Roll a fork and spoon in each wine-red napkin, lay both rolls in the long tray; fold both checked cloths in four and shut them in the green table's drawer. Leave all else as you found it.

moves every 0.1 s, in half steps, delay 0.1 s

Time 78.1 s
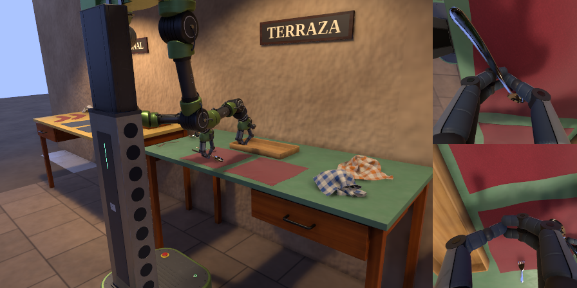C515 R541617675500600500423500436000t500494629i512504630m488504630e480563592 L489630670500600500571500570000t500505644i512496646m488495645e391564656

Lt500497499m500502499
Li500503499
Lt500496499m500502499
hold
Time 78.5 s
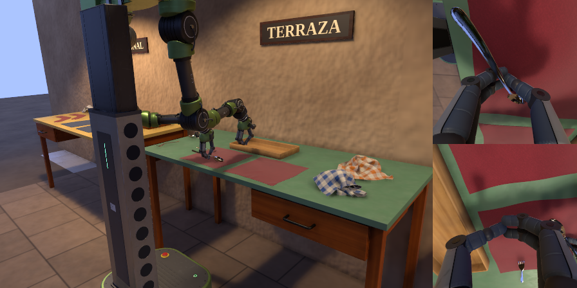C515 R541617675500600500423500436000t500494629i512504630m488504630e480563592 L489631670500600500572500570000t500505644i512496646m488495645e391564656

Lt500496498i500504498
Lt500496498m500503499
Li500505498
Lt500496498
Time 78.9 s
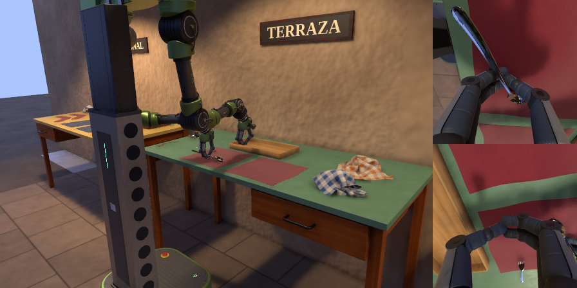C515 R541617675500600500423500436000t500494629i512504630m488504630e480563592 L489631670500600500572500570000t500504644i512496646m488496645e391564656

hold
Lt500495498
Lm500504499
Li500505498
hold
L500500503t500494497m500504498
L501502504i500506498
